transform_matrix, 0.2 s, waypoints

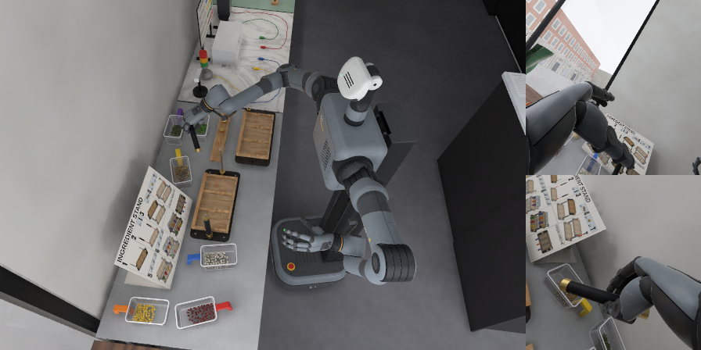R 628 -289 272, 21 -15 -97, 92 37 14, 16, tips 17 29 123, 25 61 124, 6 63 124, -14 43 56. L 261 262 360, 72 -68 -12, -65 -62 -44, 96, tips 17 13 122, 29 -106 123, 6 -107 125, -18 -107 121. Base. Camera 488 742 1462, -10 -54 -84, -99 12 5
right matrix: -0.334 0.918 0.211 0.628 0.917 0.369 -0.152 -0.289 -0.218 0.143 -0.966 0.272; gripper: 0.016; thumb: 0.017 0.029 0.123; index: 0.025 0.061 0.124; middle: 0.006 0.063 0.124; ring: -0.014 0.043 0.056
left matrix: -0.229 -0.650 0.725 0.261 -0.398 -0.617 -0.679 0.262 0.889 -0.444 -0.117 0.360; gripper: 0.096; thumb: 0.017 0.013 0.122; index: 0.029 -0.106 0.123; middle: 0.006 -0.107 0.125; ring: -0.018 -0.107 0.121
base: 0.000 0.000 0.000

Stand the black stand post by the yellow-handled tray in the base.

right matrix: -0.351 0.898 0.266 0.619 0.864 0.420 -0.277 -0.279 -0.361 0.133 -0.923 0.288; gripper: 0.002; thumb: 0.021 0.059 0.111; index: 0.024 0.047 0.119; middle: 0.006 0.047 0.117; ring: -0.013 0.043 0.056
left matrix: -0.229 -0.650 0.725 0.261 -0.398 -0.617 -0.679 0.262 0.888 -0.444 -0.117 0.360
